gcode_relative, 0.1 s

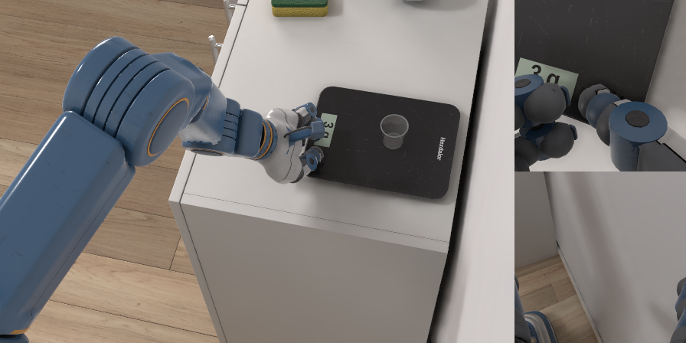R 377 -40 207, 46 76 -45, 87 -48 8, 115, tips 0 -72 116, 15 70 117, -15 70 117. L 268 700 37, 51 38 -77, 32 -92 -24, 3, tips 0 -3 112, 15 -28 95, -15 -28 96. Camera 448 47 1118, -20 48 -85, 96 25 -9

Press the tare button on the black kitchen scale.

T2 G91 G1 X0.2 Y-0.1 Z1.4 A0.0 B0.0 C0.0 S6.4
